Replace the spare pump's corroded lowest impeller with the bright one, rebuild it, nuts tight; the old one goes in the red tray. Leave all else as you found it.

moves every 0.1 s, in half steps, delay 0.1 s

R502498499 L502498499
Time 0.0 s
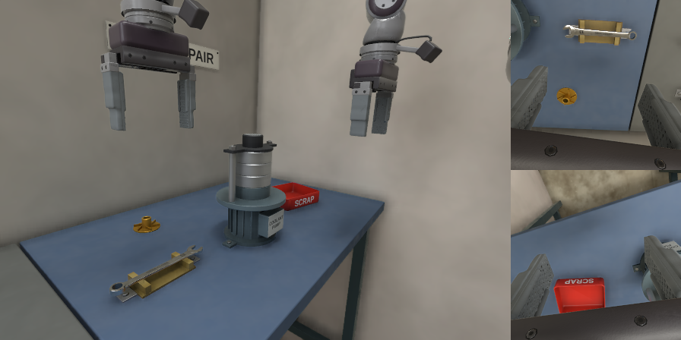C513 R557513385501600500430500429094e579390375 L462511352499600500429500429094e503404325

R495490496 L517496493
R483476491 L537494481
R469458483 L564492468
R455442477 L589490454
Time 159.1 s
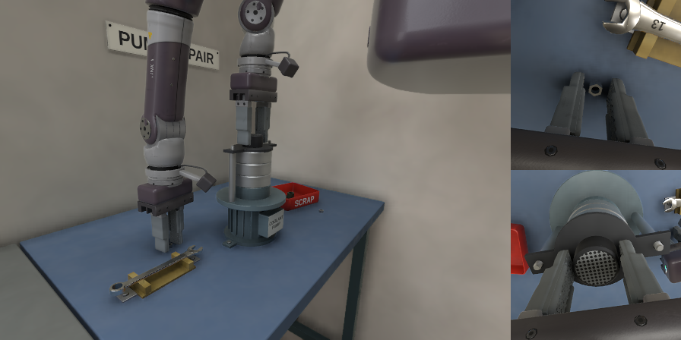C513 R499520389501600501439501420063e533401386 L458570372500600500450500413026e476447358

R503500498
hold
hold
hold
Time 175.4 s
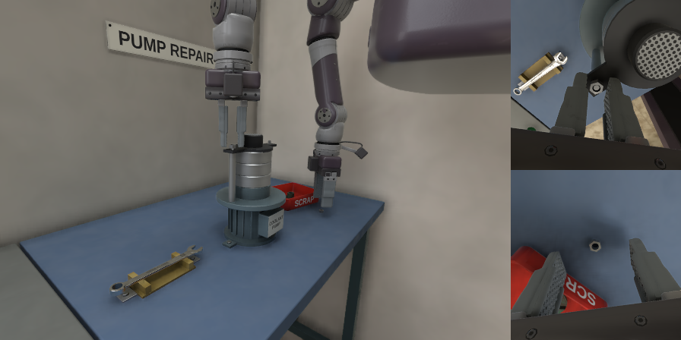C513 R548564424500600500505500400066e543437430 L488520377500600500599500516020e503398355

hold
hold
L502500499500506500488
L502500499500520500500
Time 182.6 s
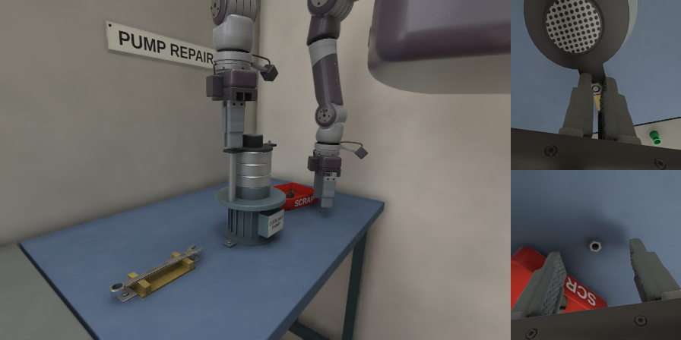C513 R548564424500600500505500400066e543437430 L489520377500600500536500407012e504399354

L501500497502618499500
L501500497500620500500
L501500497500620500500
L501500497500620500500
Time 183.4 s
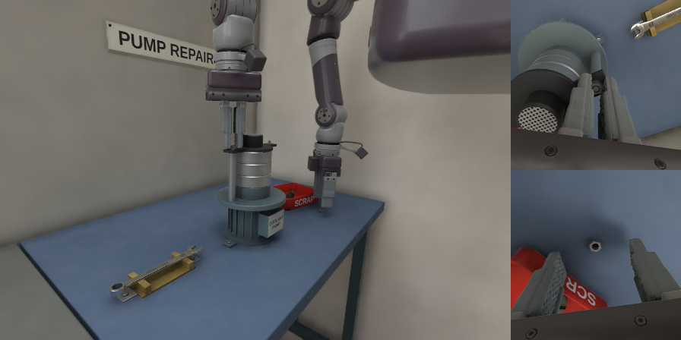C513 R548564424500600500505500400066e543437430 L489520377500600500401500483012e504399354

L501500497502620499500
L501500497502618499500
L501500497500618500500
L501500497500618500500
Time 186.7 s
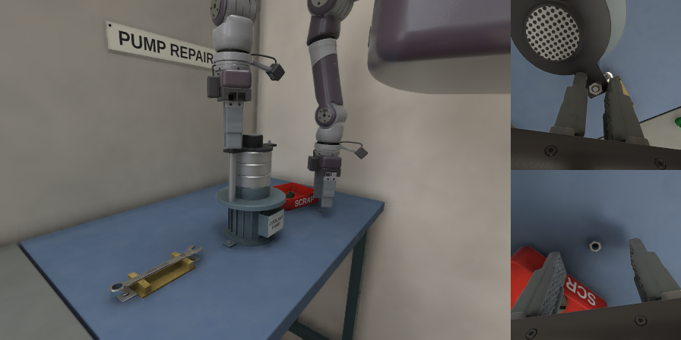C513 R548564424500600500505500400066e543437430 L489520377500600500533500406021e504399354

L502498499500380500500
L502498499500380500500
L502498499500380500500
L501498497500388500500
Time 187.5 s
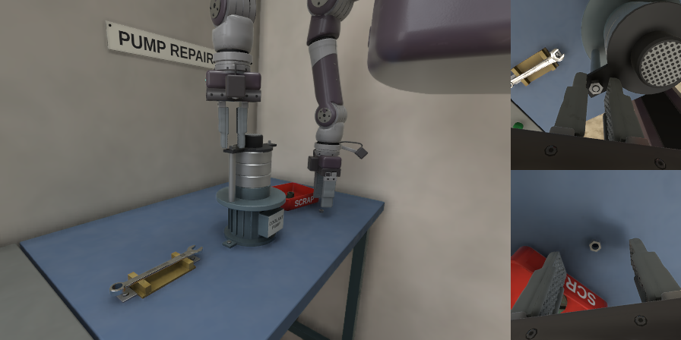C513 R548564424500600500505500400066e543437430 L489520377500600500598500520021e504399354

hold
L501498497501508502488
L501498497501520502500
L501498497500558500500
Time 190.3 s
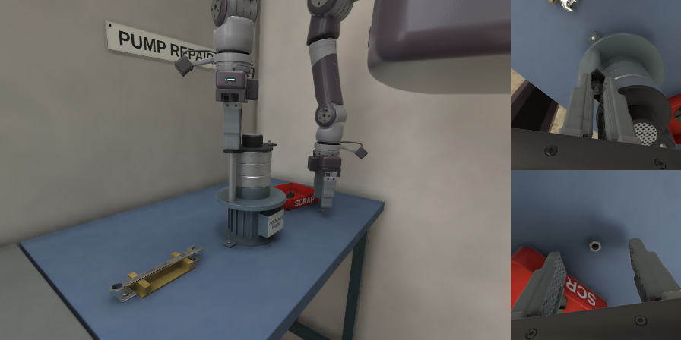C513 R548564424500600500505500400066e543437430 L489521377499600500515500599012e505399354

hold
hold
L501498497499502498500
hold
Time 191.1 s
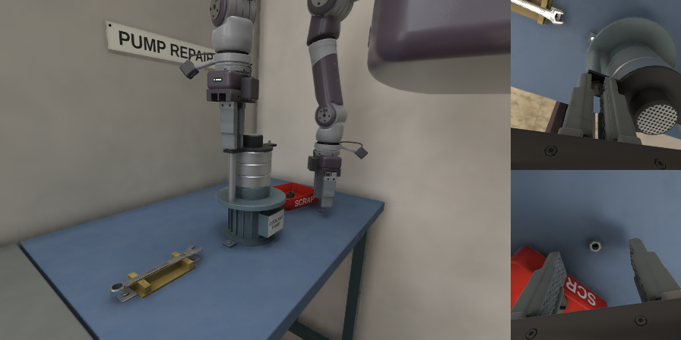C513 R548564424500600500505500400064e543437430 L489521377500600500544500590012e504400354

hold
hold
hold
R502516499502496499500 L501498497501450502510
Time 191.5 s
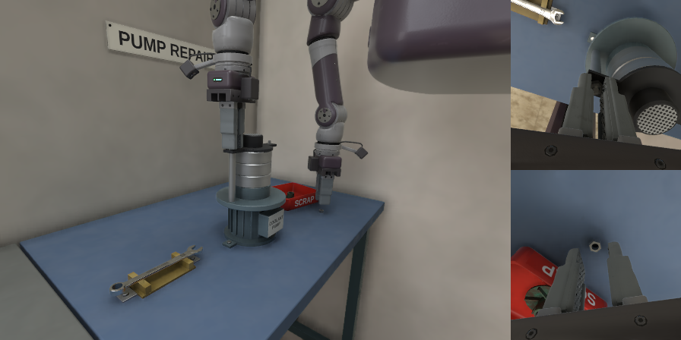C513 R548564424500600499505499400026e543437430 L489521377500600500544500590012e504400354

R502532499502492499500 L501498497499402503508
R501532497 L501498497500382500500
R501522497500496500500 L502498499500380500500
R502512499 L502498499500380500500
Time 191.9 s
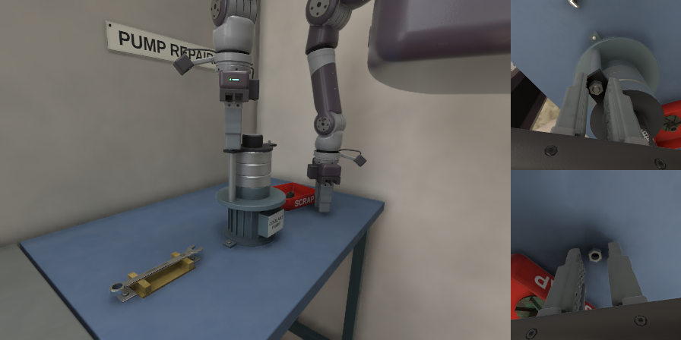C513 R548569424500600500508500400026e542442430 L488521377500600500477500597020e504399354

L502498499500380500500
L501498497500380500500
L501500497500380500500
R501498497 L501500497500378500500
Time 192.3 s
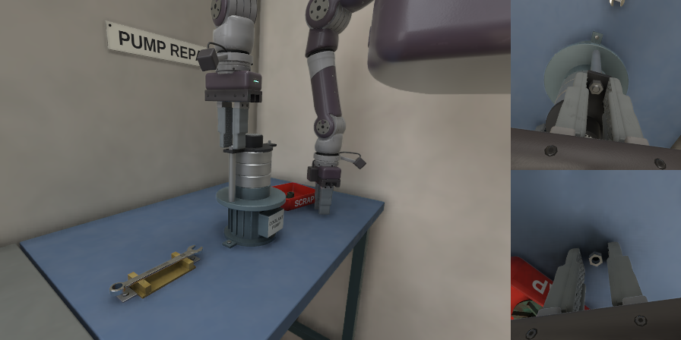C513 R548571424500600500509500400026e542444430 L489520377500600500410500543020e505399354

L501498497500380500500
L501498497500380500500
L502498499500380500500
L502498499500380500500
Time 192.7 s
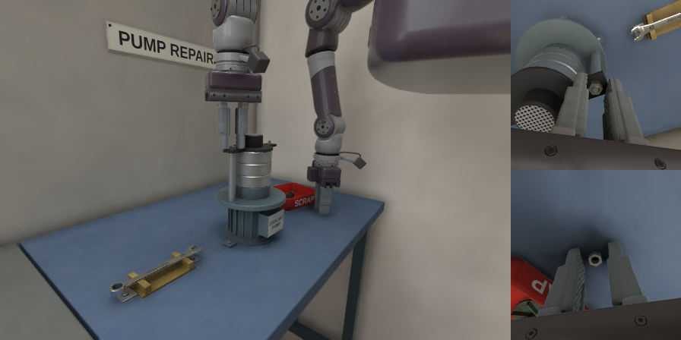C513 R548571424500600500509500400026e542444430 L488521377500600500410500456020e505399353

L501498497500380500500
L501500497500380500500
L501500497500380500500
L501498497500380500500
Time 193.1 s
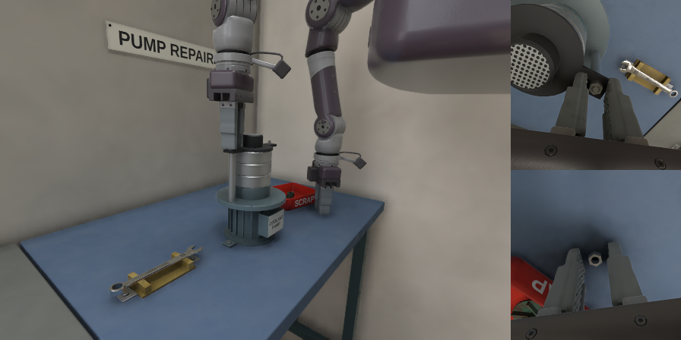C513 R548571424500600500509500400026e542444430 L488521377500600500478500402020e505400354

L502498499500380500500
L502498499500380500500
L501498497500380500500
L501498497500380500500
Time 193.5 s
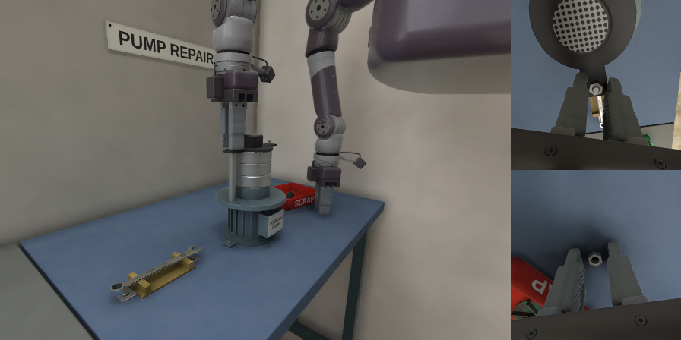C513 R548571424500600500509500400026e542444430 L488520377500600500563500422020e505400354

L501498497500380500500
L502498499499380503500
L502498499499388503500
L502500499500430500500
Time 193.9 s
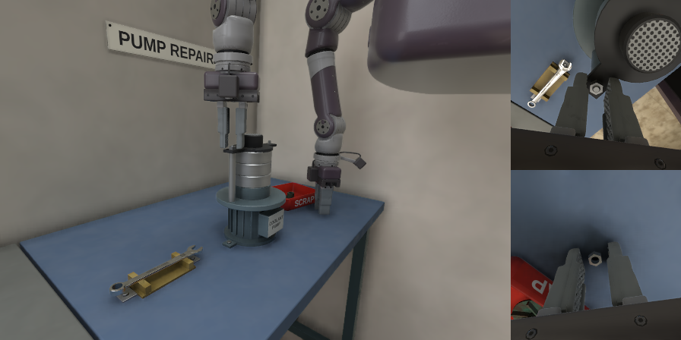C513 R548571424501600500509500400026e542444430 L489520377500600500600500500020e505399354

L501500497500474500500
hold
hold
L501498497502508499480
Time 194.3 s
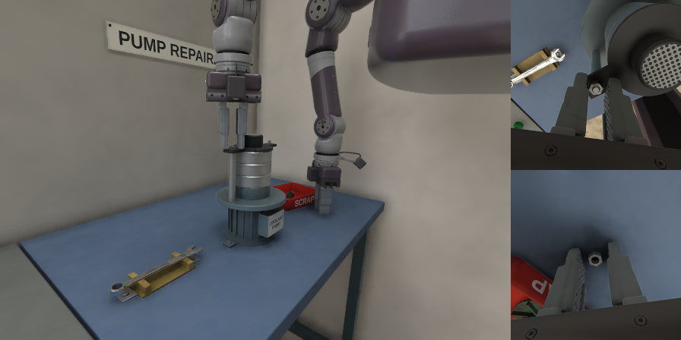C513 R548571424500600500509500400026e542444430 L488521377500600500598500521020e505400354

L501498497502520499500
L501498497500552500500
L501498497500586500500
L501498497500604500500
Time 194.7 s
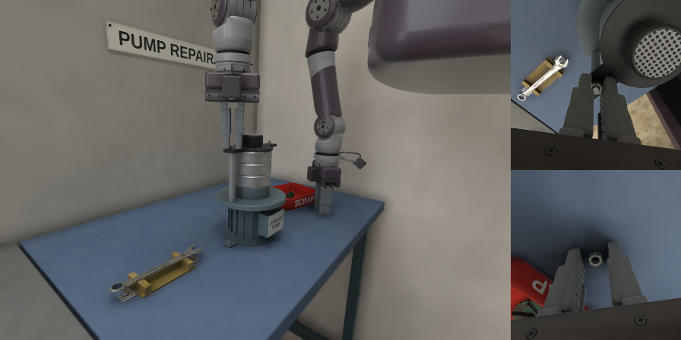C513 R548571424500600500509500400026e542444430 L489521377500600500600500494012e505400354

L501498497500604500500
L501498497500478500500
hold
hold
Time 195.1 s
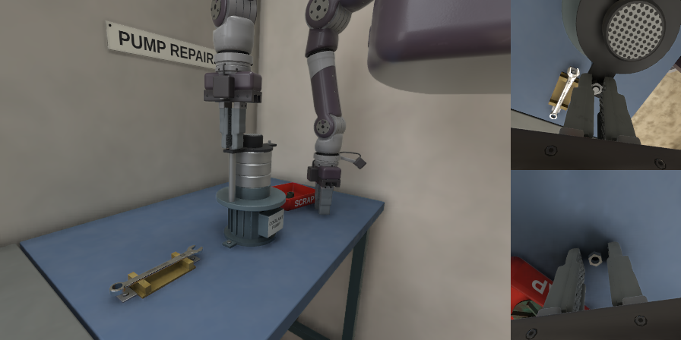C513 R548571424500600500509500400026e542444430 L489521377500600500596500472011e505400354

hold
hold
R501498497500500500474 L501498497500498500515
hold
hold
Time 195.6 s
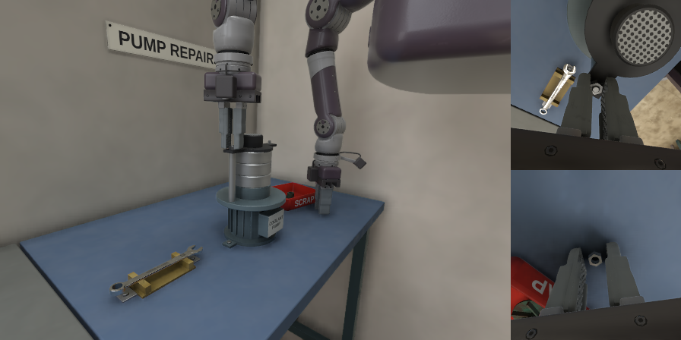C513 R548571424500600500509500400011e542444430 L489521377500600500597500474026e505400354

hold
hold
hold
R502478499500496500500 L502478499500502500500
R499454498500490500500 L501454497500508500500
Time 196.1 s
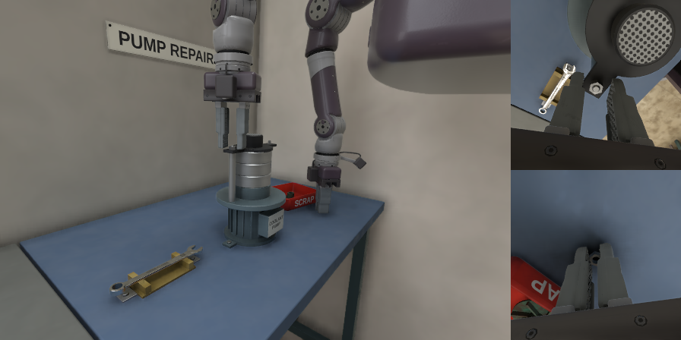C513 R548570424501600500510500400011e542444430 L489520377500600499597500475026e505400353

R494424494500466500500 L498444492502532499500
R488402491500438500500 L491448484502554499500
R475396484500416500500 L481474474500568500500
R465398479500402500500 L472504468500574500500
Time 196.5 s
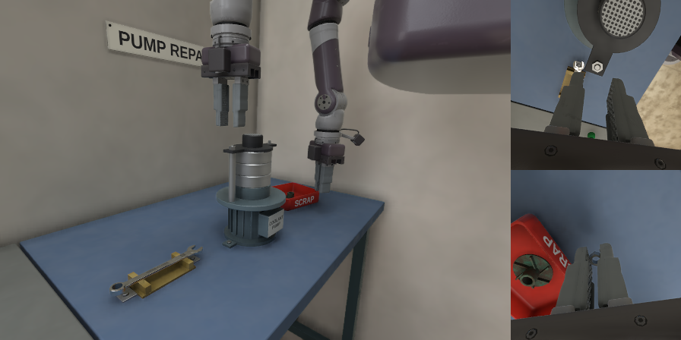C513 R546553423500600500541500409011e543429427 L487509375500600501586501448026e507392348

R457408474502396499500 L469528467500588500500
R451420471501396497500 L470538469500600500500
R450432469499402498500 L474538471500600500500
R448440470499410498500 L479536475500594500500
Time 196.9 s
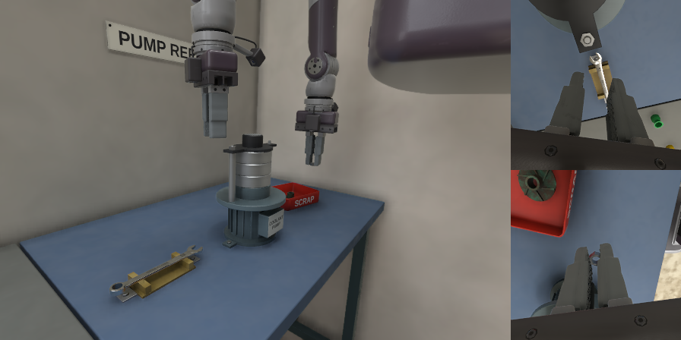C513 R537534417500600501592500462011e542409416 L481516368500600500535500406026e501395346

R443442468500408500500 L482536476501596502500
R434442462502400499500e498458444 L482538476501602502500e484516500
R425444453500402500500 L480542477499606503500e469534502
R416446449500408500500 L479544475498608501500
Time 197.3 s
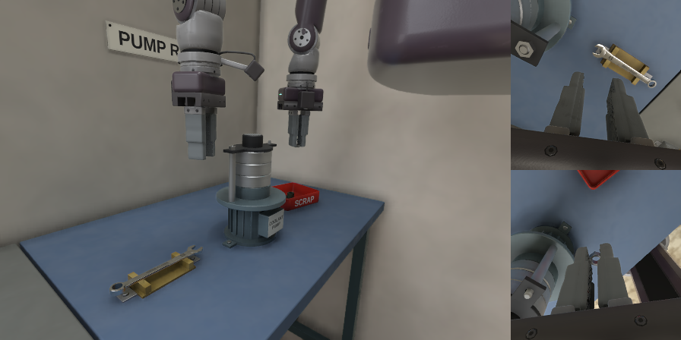C513 R524522410500600501595499531011e541398404 L476524363500600500463500407026e495401346

R421456455500426500500 L480544477500608500500
R441472465498450501500 L480546477500608500500
R465484479498474501500 L480546477501608502500
R488492491498490501500 L480546477501608502500
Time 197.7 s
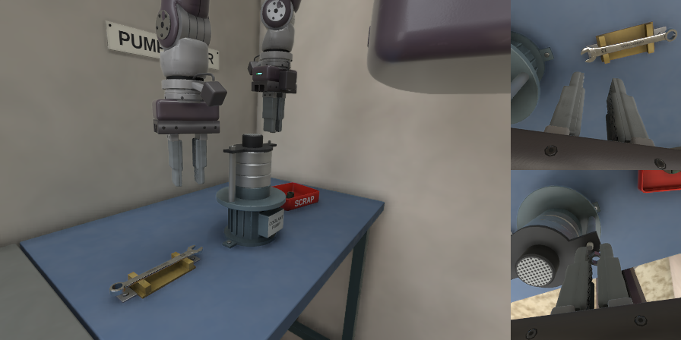C513 R509514402500600501571499571011e539394395 L471535358500600500407500463026e488409346

L479550475501608502500
L478556473498606501500
L479554475498590501500
L481548479501568502500
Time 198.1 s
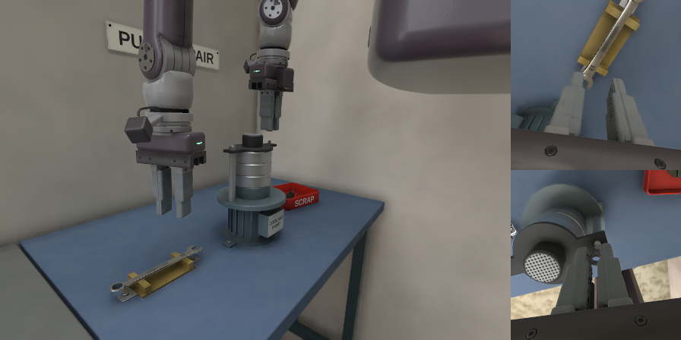C513 R508514401500600500569500572011e539394394 L466547353500600500408500539026e481420345

L488530486501540502500
hold
L502498499
hold
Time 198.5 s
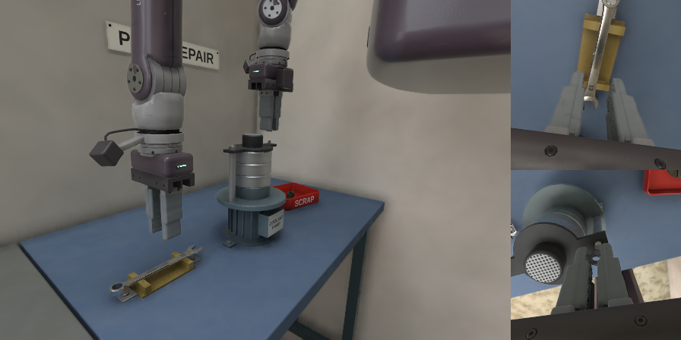C513 R508514401500600500569500572011e539394394 L464552350499600500421500561026e476426344

hold
L500498500500502500500
R503500501
hold
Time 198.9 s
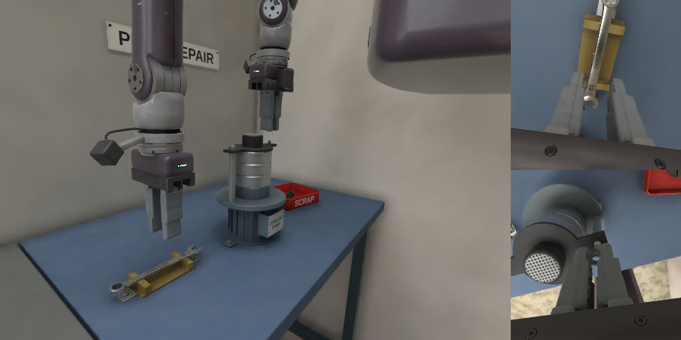C513 R508514401500600500569500572011e539394394 L464552351499600500421500561026e476426344

hold
R503498501 L504498500500500500540
R504502502 L503498501500500500540
R502506503 L502498499500500500540
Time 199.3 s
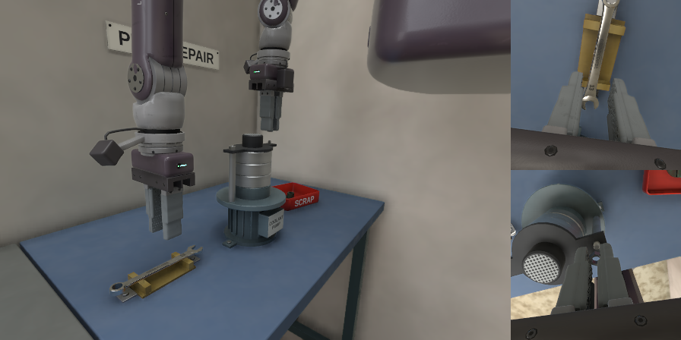C513 R508514402500600500569500572011e539394394 L464552350499600500421500561044e476426344

R501514502 L502500499500500500517
R503520501
R503516501
R502510499
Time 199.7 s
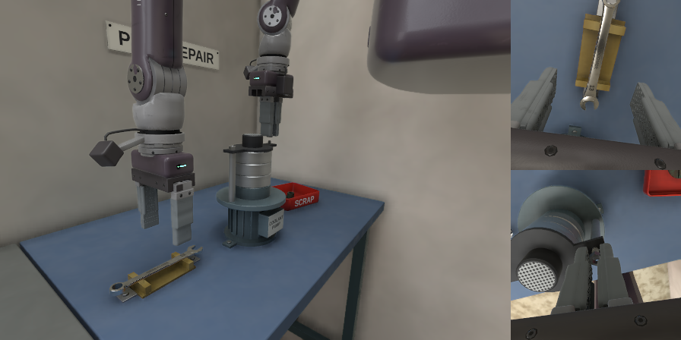C513 R508518402500600500569500572011e537396395 L464552350500600500421500561076e476427344

R502508499
R502506499
R503504501
hold
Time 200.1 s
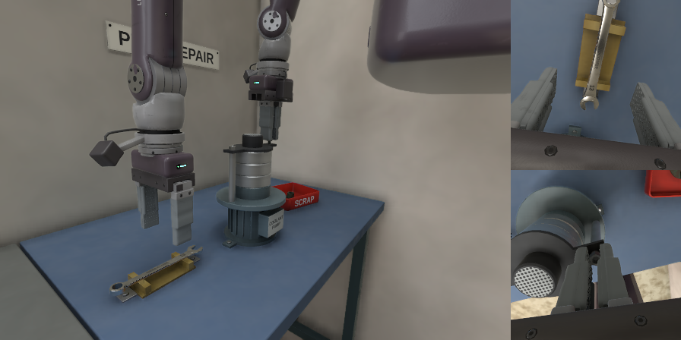C513 R508519402500600500569500572011e536398395 L464552350500600500421500561076e476427344

R503500501
hold
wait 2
L504496502
hold
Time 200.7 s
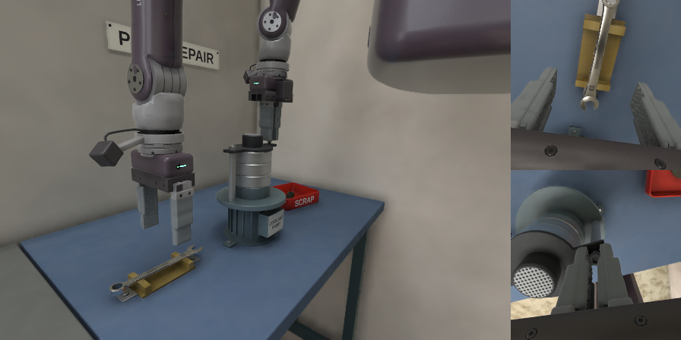C513 R508520402500600500569500572011e536398395 L464552350500600500421500561076e476427344

L504498502
hold
hold
hold
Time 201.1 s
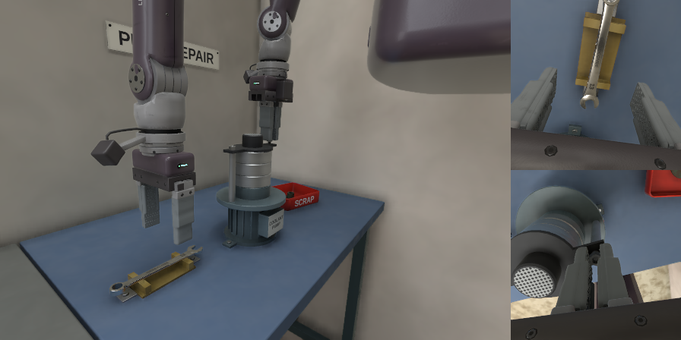C513 R508520402500600500569500572011e536398395 L464552351500600500421500561076e477427344

R503500501500532500500
R503500501500570500500
R503498501500596500500
R503496501501612502500
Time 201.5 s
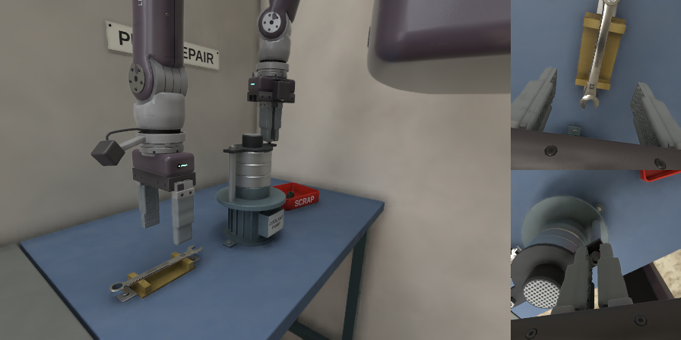C513 R508520402500600500590500545011e536398395 L464552351500600500421500561076e477427344

R503496501501618502500
R503496501500620500500
R503496501499620503500
R503496501499620503500
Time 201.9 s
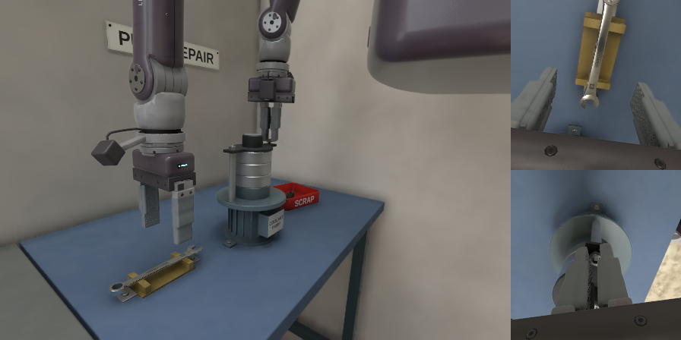C513 R509520402500600500591500460011e536398395 L464552351500600500421500561076e477426344

R503496501499620503500
R501496502499620503500
R501496502499620503500
R501496502499620503500
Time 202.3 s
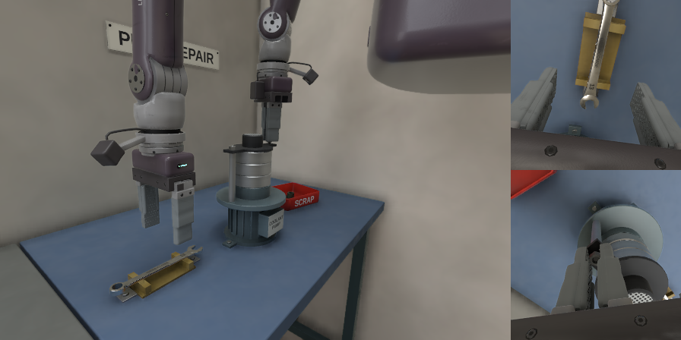C513 R509520402501600500526500403011e536399395 L464552351500600500421500561076e477426344

R501496502499620503500
R501496502499620503500
R501496502501620502500
R501496502501620502500
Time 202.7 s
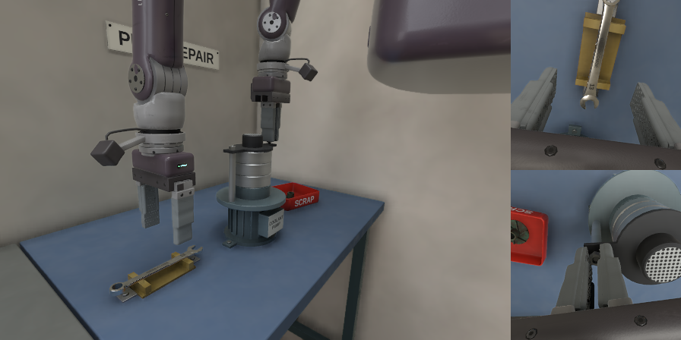C513 R509520401501600500441501419011e536399395 L464552351500600500421500561076e477427344

R501496502502620503500
R501496502501620502500
R501496502501622502500
R502496503502622503500
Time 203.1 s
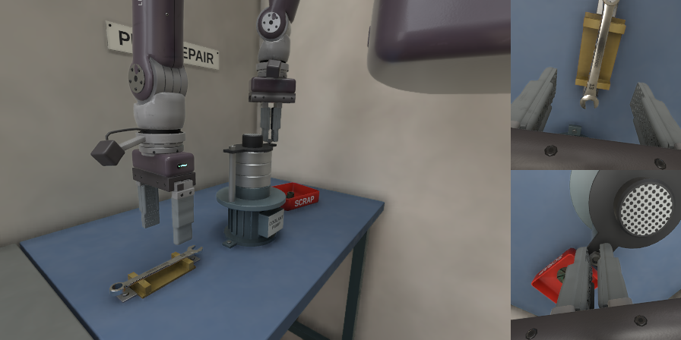C513 R509520401501600500400501496011e536399395 L464552351500600500421500561076e477427344

R502496503502620503500
R502496503501620502500
R502496503501620502500
R502496503501612502500
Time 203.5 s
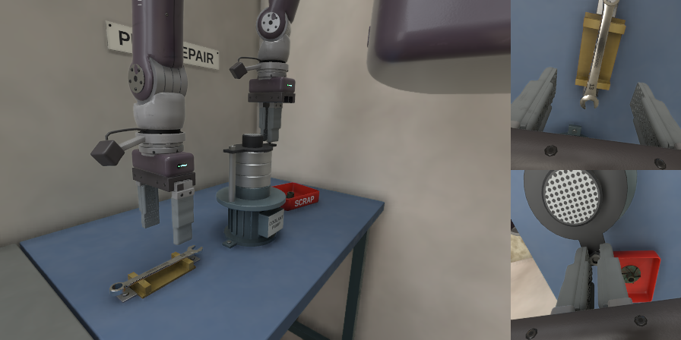C513 R508520401501600499435501576011e536399395 L464552351500600500421500561076e477427344

R504494502501570502500
R504490502501526502500
hold
hold
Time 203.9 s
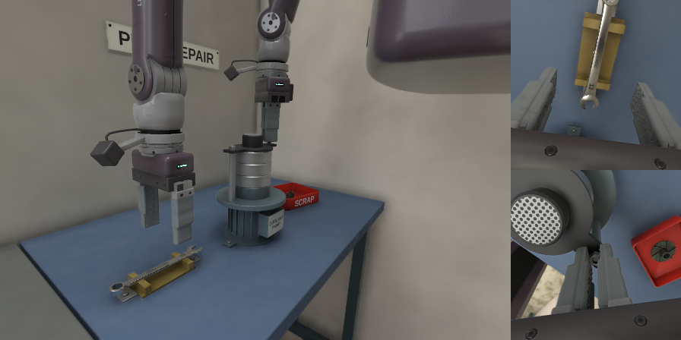C513 R508520402501600500473501596011e537399395 L464552351500600500421500561076e477427344

R504494502503450501510
R504496502503400501500
R505498501501380502500
R503500501500380500500
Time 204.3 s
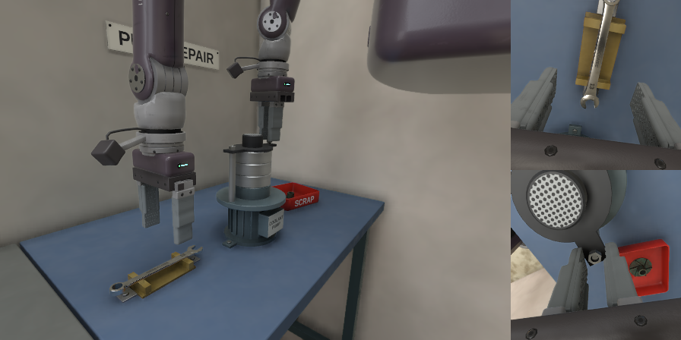C513 R508520402500600500432500573021e537399395 L465552351500600500421500561076e477426344

R502500499502380499500
R502500499502380499500
R502498499500380500500
R503498501499380498500
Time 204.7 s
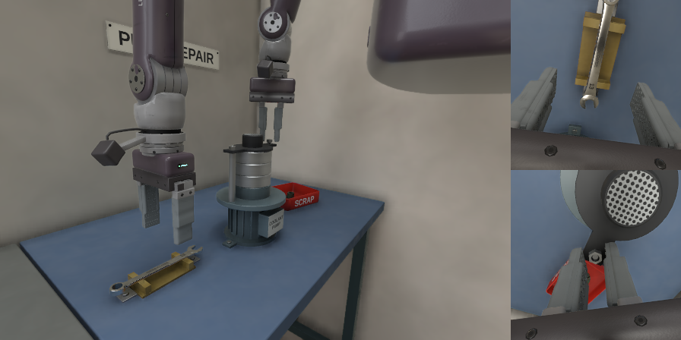C513 R508520402500600501400500493021e537399395 L464552351500600500421500561076e477427344

R503498501502380499500
R502500499502380499500
R503498498502380499500
R502498499500380500500
